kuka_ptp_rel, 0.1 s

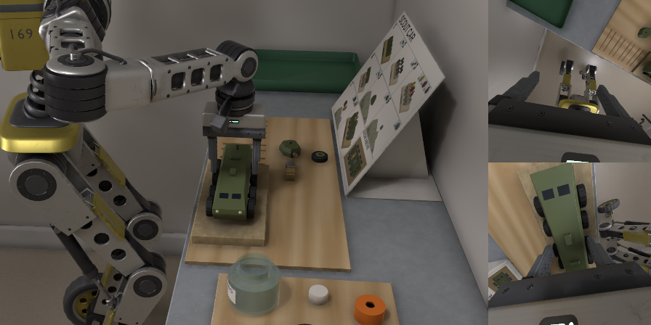R joints 112 88 -118 123 -91 84 137, 326 -364 93, 0 4 -100, -98 22 1, 66. L joints 140 44 -100 115 -47 98 -109, 306 152 342, 0 0 -100, 0 -100 0, 110. Torso joints 372. Base. Camera 178 -1336 662, 15 86 -50, 99 -16 1

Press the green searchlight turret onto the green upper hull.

R: PTP_REL {A1 -0.07, A2 -3.26, A3 0.71, A4 -0.72, A5 1.18, A6 -0.13, A7 1.32}
